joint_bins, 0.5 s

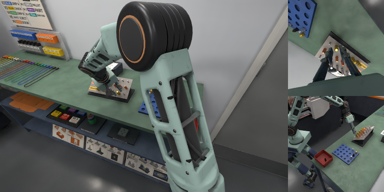R joints -20 28 13 96 -45 47 33, 601 192 88, 47 -22 -86, -35 84 -41, 27. Torso joints 298. Base. Camera 4 123 562, 74 -11 -66, -15 -99 0

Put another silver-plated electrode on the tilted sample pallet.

174 103 140 126 187 147 59 49 128 128 128 128
